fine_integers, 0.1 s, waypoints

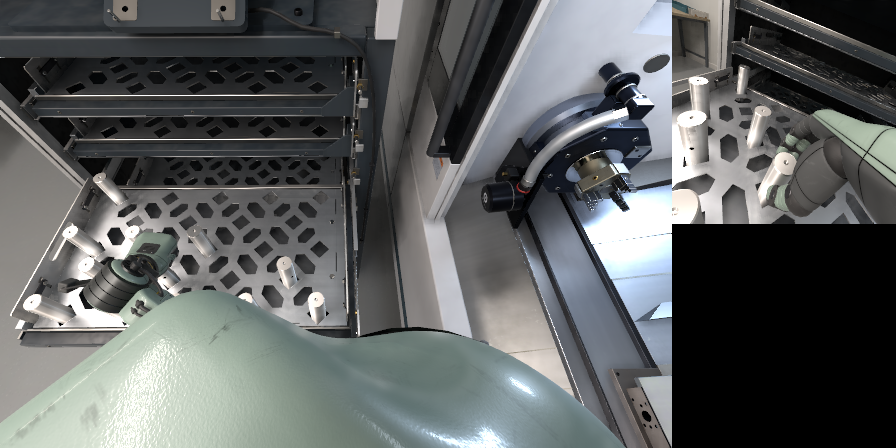R -3 589 118, -16 22 -96, 70 71 4, 43, tips 20 25 148, 31 88 150, 8 88 150, -14 51 73. Base. Head 45 57. Camera 79 50 811, 38 38 -84, 71 -71 0
-278,58875,11846,-10941,-26873,-2081,4347,1970,2521,14846,3068,8766,14967,800,8789,15009,-1417,5078,7264,0,0,0,7841,9964

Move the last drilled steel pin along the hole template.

-280,58889,12581,-10944,-26877,-2072,4855,1969,2121,14846,3070,9102,14967,800,9138,15010,-1316,4925,7807,6,-2,0,7809,9948
